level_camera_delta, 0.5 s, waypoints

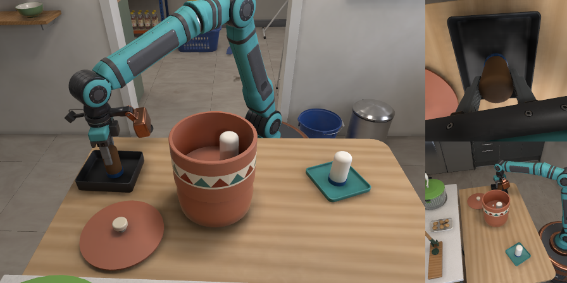R -330 621 755, 0 100 0, -8 0 100, 46. Camera 705, -2 61 79, 100 3 0

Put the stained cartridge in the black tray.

R501509501500500500490
